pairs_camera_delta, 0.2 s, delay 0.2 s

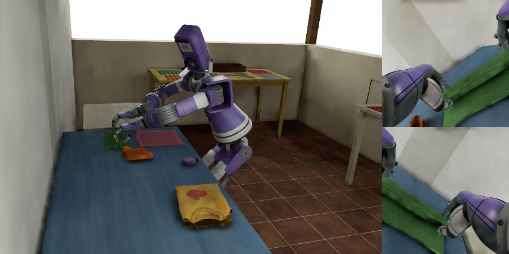R -451 10 2121, -47 86 17, -84 -38 -39, 26, tips 15 26 124, 21 67 125, 4 67 125, -13 68 122. L -398 76 1937, -48 86 17, 84 39 39, 26, tips 15 -26 124, 21 -68 125, 4 -67 125, -12 -68 122. Base. Camera 1560, 5 -94 -32

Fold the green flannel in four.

R: position x=+4 y=+0 z=+1 rotation rx=+0.3 ry=+0.5 rz=-1.3 grip=-1 thumb thumb_x=+0 thumb_y=-1 thumb_z=+0 index index_x=+0 index_y=+1 index_z=+0 middle middle_x=+0 middle_y=-1 middle_z=+0 ring ring_x=+0 ring_y=+0 ring_z=+0 | L: position x=+3 y=+0 z=+1 rotation rx=+0.4 ry=+0.2 rz=-0.6 grip=+1 thumb thumb_x=+0 thumb_y=+0 thumb_z=+0 index index_x=+0 index_y=+0 index_z=+1 middle middle_x=+0 middle_y=-1 middle_z=+1 ring ring_x=+0 ring_y=+0 ring_z=+0 | base forward=+0 left=+0 turn_left=+0.0
